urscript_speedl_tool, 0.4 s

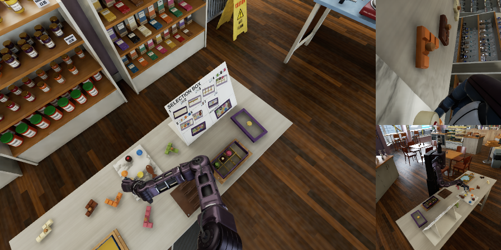R -358 960 142, -20 79 58, -96 -3 -28, 16, tips 12 19 104, 13 60 105, 6 37 57, -9 34 51, -17 34 46. Base. Camera 1008, -6 90 43, 100 6 0

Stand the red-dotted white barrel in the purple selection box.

speedl(in_tool([-0.071, -0.146, -0.083, -0.11, 0.01, -0.13]), a=5)
rq_move(250)
set_thumb([0.000, 0.000, 0.000])
set_index([0.000, 0.000, 0.000])
set_middle([0.000, 0.000, -0.004])
set_ring([0.001, 0.000, -0.006])
set_little([-0.002, -0.001, -0.005])
set_base([0.000, 0.000, 0.000])
